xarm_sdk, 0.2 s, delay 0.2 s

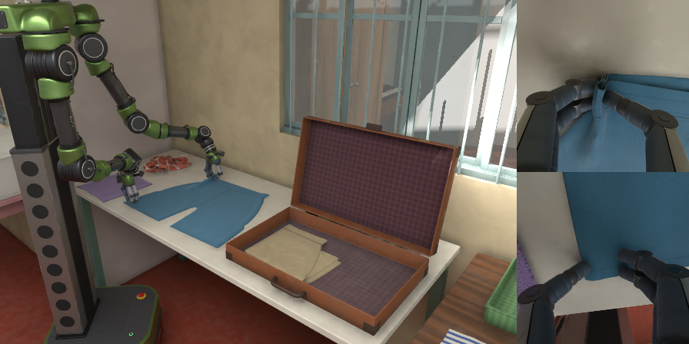R 163 158 797, 1 0 -100, 63 -78 0, 32, tips 0 -24 144, 12 26 146, -12 26 145. L 553 370 794, 0 0 -100, 71 -71 0, 2, tips 0 7 137, 12 -11 142, -12 -12 142. Base. Camera 649 -1701 1699, 6 92 -39, 100 -7 -2
right.set_servo_cartesian([163.1, 158.4, 797.0, 179.7, -0.2, 39.1])
right.set_gripper_position(218)
right.move_thumb(0.0, -23.8, 143.8)
right.move_index(11.5, 25.6, 145.5)
right.move_middle(-11.5, 25.7, 145.2)
left.set_servo_cartesian([553.4, 369.7, 793.5, 179.8, 0.0, 45.1])
left.set_gripper_position(11)
left.move_thumb(0.0, 6.9, 137.3)
left.move_index(11.5, -11.5, 141.6)
left.move_middle(-11.5, -12.2, 141.9)
base.move(0.0, 0.0, 0.0)

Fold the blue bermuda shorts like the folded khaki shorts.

right.set_servo_cartesian([164.2, 154.9, 794.7, 180.0, -0.1, 39.1])
right.set_gripper_position(0)
right.move_thumb(0.0, 6.6, 130.7)
right.move_index(11.5, -0.2, 137.1)
right.move_middle(-11.5, -0.1, 136.9)
left.set_servo_cartesian([556.9, 367.3, 791.8, 179.9, 0.0, 45.1])
left.set_gripper_position(114)
left.move_thumb(0.0, 19.1, 144.5)
left.move_index(11.5, -19.6, 145.5)
left.move_middle(-11.5, -19.1, 145.9)
base.move(0.0, 0.1, 0.0)
